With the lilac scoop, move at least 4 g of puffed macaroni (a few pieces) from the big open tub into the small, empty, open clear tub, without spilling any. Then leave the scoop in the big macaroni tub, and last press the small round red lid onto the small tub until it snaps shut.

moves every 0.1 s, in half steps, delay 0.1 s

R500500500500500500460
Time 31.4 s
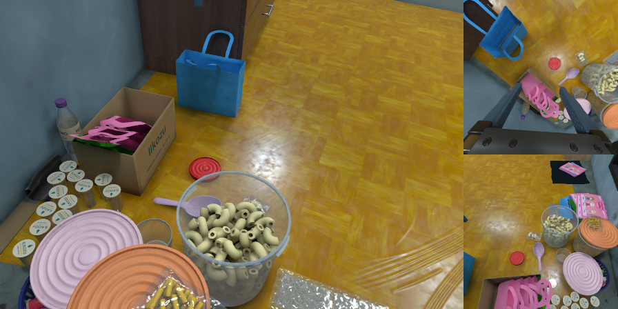C544 R480576465500600500540500408080e537517416

R498502492500492500460
R497504480502478498460
R492508460504458498473
R487514439506438496500
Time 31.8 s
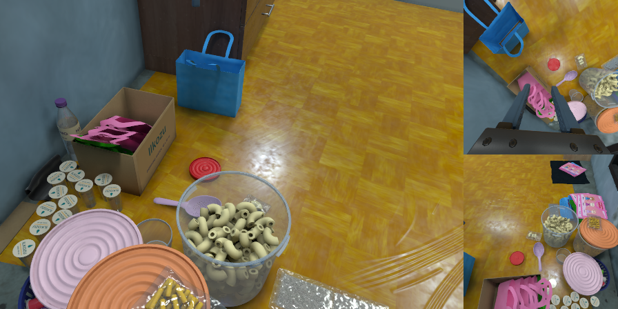C544 R479576462501600501551501414037e538517416

R485516427506426496500e530514497
R484516423506420496500e526512499
R484516423506420496500e522512503
R484516423506420496500e518510505
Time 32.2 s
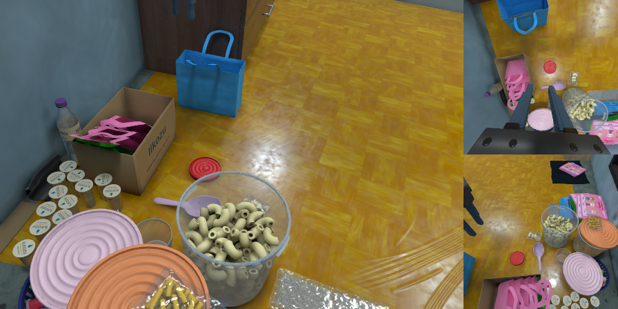C544 R476580446502600507590502456032e545520416

R483516425506420498500e516510505
R482516423506420500500e514508505
R480516423506420502500e512508505
R480516423506420502500e510506502
